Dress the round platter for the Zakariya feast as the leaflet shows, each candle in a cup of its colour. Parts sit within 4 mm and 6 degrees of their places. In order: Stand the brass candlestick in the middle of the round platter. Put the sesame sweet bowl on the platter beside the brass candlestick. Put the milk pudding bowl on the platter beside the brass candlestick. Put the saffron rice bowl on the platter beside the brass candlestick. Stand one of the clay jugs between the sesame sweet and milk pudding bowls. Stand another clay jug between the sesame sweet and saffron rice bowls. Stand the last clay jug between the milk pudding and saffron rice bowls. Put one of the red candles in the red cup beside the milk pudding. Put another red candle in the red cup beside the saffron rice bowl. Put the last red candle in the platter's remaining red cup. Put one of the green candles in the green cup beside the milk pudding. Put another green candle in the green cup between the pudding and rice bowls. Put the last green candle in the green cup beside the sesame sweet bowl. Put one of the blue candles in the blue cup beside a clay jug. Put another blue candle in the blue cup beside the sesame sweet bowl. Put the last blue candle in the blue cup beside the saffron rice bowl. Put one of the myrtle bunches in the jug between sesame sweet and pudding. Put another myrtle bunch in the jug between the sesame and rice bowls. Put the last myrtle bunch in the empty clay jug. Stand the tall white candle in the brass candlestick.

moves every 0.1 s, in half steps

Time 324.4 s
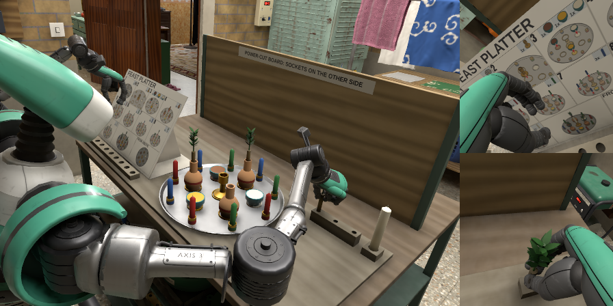C527 R575629453495590542599500511005t516536625i524555626m507556626r491540563l479539557e521599350 L405603541499600499433498425025t515473624i523433626m507433625r490460566l478461560e325597490

R486446500500498500500r499501498
R470446499498496500500
R443448499498494500500
R423454497498494500500
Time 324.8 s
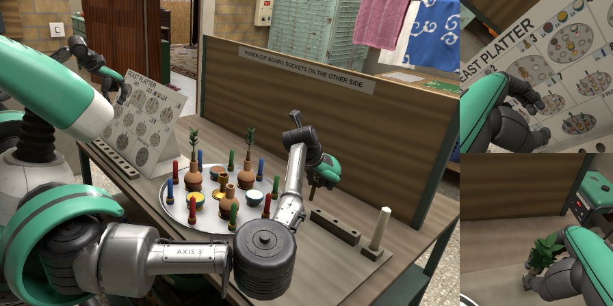C527 R566617453495591541599500514005t516536625i524555625m507556626r490540561l479540556e521594349 L405603541499600499433498425025t515473624i523433626m507433625r490460566l478461560e325597490

R411458497498494500500
R407464498496492499500
R405466498496492499500
R405468498496492501500
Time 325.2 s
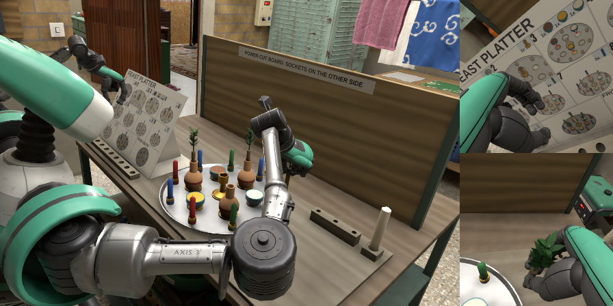C527 R546609452494592539598499519005t516536625i524555625m507556626r490540561l479540555e520591346 L405603541499600499433498425025t515473624i523433626m507433625r490460566l478461560e325597490

R405466498496490501500
R405468500496490501500
R405466500496492499500
R405468498496494499500
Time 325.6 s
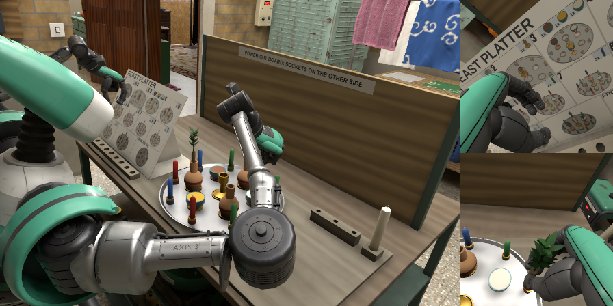C527 R526602452492593536597499525005t516536625i524555625m507556626r490540561l479540555e520587347 L405603541499600499433498425025t515473624i523433626m507433625r490460566l478461560e325597490

R413472497498494502500
R425480499498496502500e495474515
R445490499e496480513
R466500498500498500500
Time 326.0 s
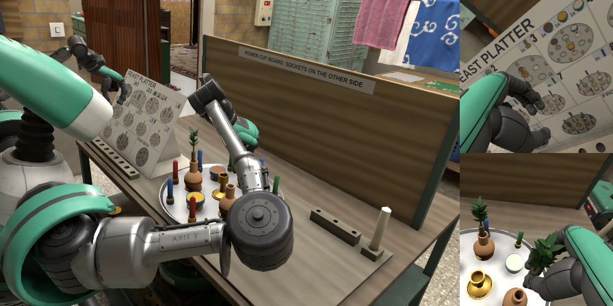C527 R511599452491593535596499527005t516536625i524555625m507556626r490540561l479540555e519582351 L405603541499600499433498425025t515473624i523433626m507433625r490460566l478461560e325597490

R484504499
hold
hold
R498518502
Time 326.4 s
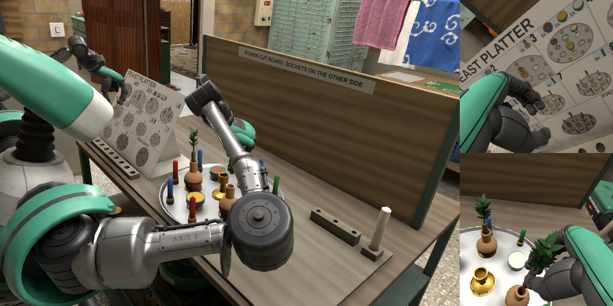C527 R510600452491593535596499528005t516536625i524555625m507556626r490540561l479540555e519582351 L405603541499600499433498425025t515473624i523433626m507433625r490460566l478461560e325597490

R496536501
R496542501
R498538500
R500528500
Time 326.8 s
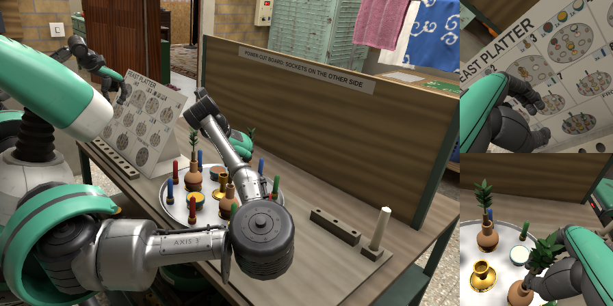C527 R510607452490593535596499528005t516536625i524555625m507556626r490540561l479540555e520586350 L405603541499600499433498425025t515473624i523433626m507433625r490460566l478461560e325597490

R500522500
R498524500
R498530498
R500532498
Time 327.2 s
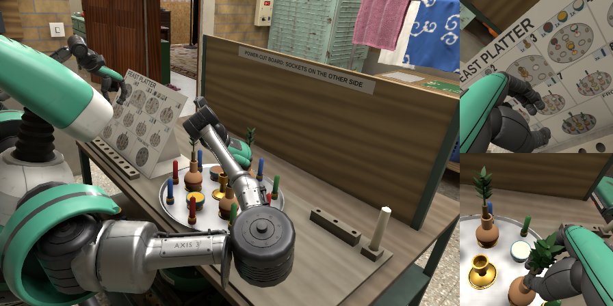C527 R509614452490593535596499528005t516536625i524555625m507556626r490540561l479540555e520588349 L405603541499600499433498425025t515473624i523433626m507433625r490460566l478461560e325597490

R500530500
R498520500
R500510500
R500504500
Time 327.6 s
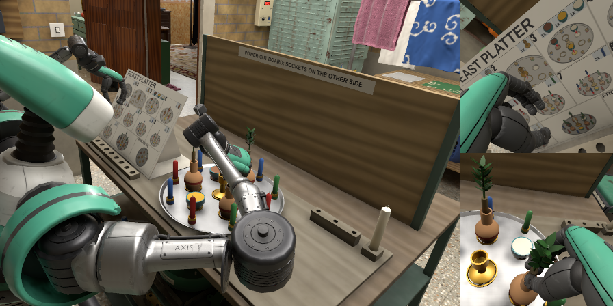C527 R509618452490593535596499528005t516536625i524555625m507556626r490540561l479540556e520590349 L405603541499600499433498425025t515473624i523433626m507433625r490460566l478461560e325597490

hold
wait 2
R500498498t500503499i500499500m500497499
R501498496502498500500t500501500i500499500m500499500
Rt500499500i500501500m500501500
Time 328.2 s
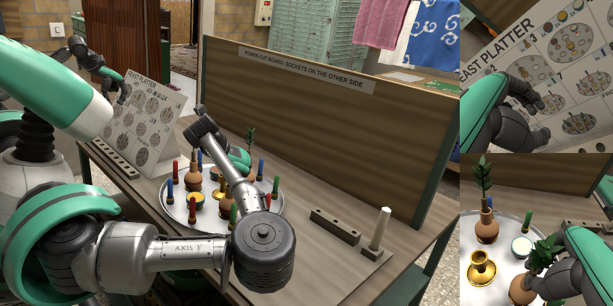C527 R509618452490593535596499528005t515535625i524555625m507556626r490540561l479540555e520590348 L405603541499600499433498425025t515473624i523433626m507433625r490460566l478461560e325597490

Rt500498500i500502500m500502500
Rt500498500i500503500m500503500
Rt500497500i500504500m500503500
Rt500493500i500509500m500508500r500500502l500500501
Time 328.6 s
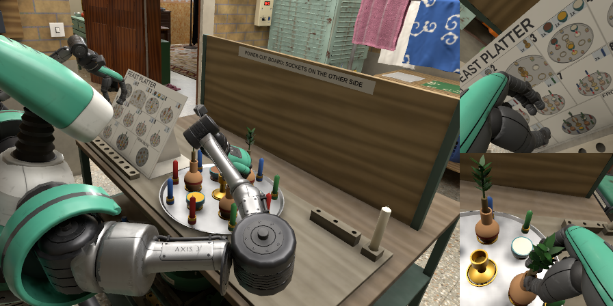C527 R510618452490593536596499529011t515533625i524558625m507560626r490540561l479540555e520590348 L405603541499600499433498425025t515473624i523433626m507433625r490460566l478461560e325597490

R500500500i500509500m500508499l500500502
Rr500500502
R500500498r500500502l500500502
R504498490r500500502
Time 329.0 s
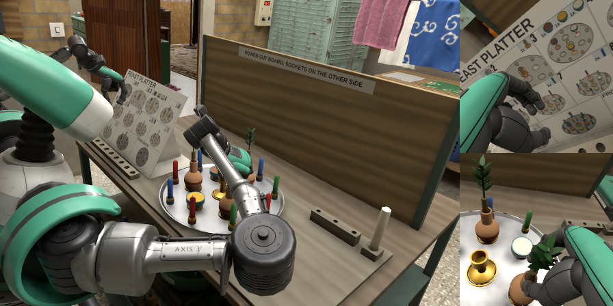C527 R510618451490593536596499529025t515527625i524566625m507567625r490540564l478540558e520590348 L405603541499600499433498425025t515473624i523433626m507433625r490460566l478461560e325597490

R509496481r500500502
R515494470
R520492465r500500501l501499501
R518494468
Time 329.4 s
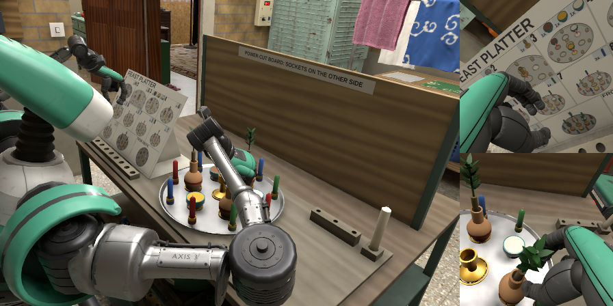C527 R513617446490593536596499529026t515526625i524566625m507567625r490540566l478540559e520591341 L405603541499600499433498425025t515473624i523433626m507433625r490460566l478461560e325597490

R512496478
R506498489
hold
hold
